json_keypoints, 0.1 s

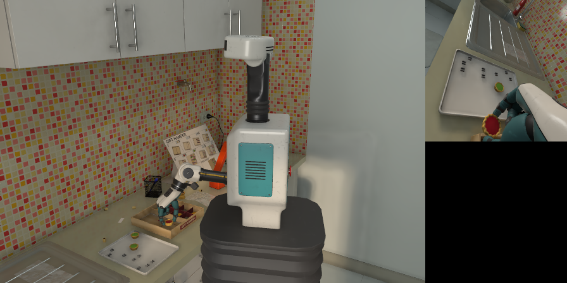R 380 -297 92, 0 0 -100, 73 69 0, 20, tips 15 22 124, 15 69 125, 7 44 67, -10 41 60, -22 40 55. Base. Camera -94 1020 860, 20 -94 -29, -98 -20 -2
{"arm": {"points": [380.4, -296.5, 211.9, 365.9, -310.3, 92.0, 394.7, -283.2, 91.9], "thumb": [14.8, 21.9, 124.1], "index": [15.1, 69.3, 125.2], "middle": [6.8, 43.8, 67.4], "ring": [-9.9, 41.2, 59.9], "little": [-21.6, 40.4, 54.5]}, "base": [0.0, 0.0, 0.000]}

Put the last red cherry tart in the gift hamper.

{"arm": {"points": [378.8, -353.6, 210.6, 368.9, -361.5, 90.6, 388.5, -346.0, 90.6], "thumb": [15.0, 26.7, 123.3], "index": [15.0, 64.4, 124.5], "middle": [6.7, 43.8, 68.2], "ring": [-10.0, 41.3, 59.6], "little": [-20.9, 40.0, 54.9]}, "base": [0.1, 0.1, 0.000]}
